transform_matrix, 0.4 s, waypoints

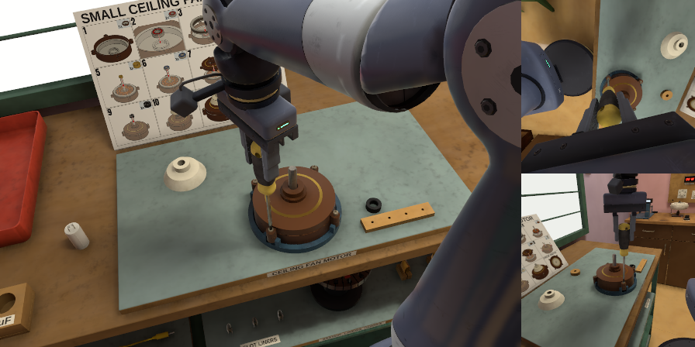R 401 -7 234, 0 -1 -100, 100 7 0, 33. Base. Camera 22 190 674, 61 -31 -73, -53 -84 -8
matrix: -0.070 0.998 0.004 0.401 0.998 0.070 -0.005 -0.007 -0.005 0.003 -1.000 0.234; gripper: 0.033
base: 0.000 0.000 0.000

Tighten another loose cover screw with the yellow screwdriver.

matrix: 0.416 0.909 0.003 0.403 0.909 -0.416 -0.002 -0.007 -0.001 0.004 -1.000 0.240; gripper: 0.024
